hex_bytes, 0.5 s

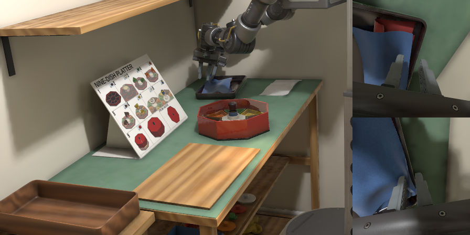R 93 651 2544, -35 93 12, -88 -37 29, 16. L 62 605 2370, -19 97 13, -93 -23 29, 27. Base. Camera 695, -3 31 95, 99 10 0

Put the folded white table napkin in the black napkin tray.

7F28326E381480D800CB3800800800800800800C09800800800
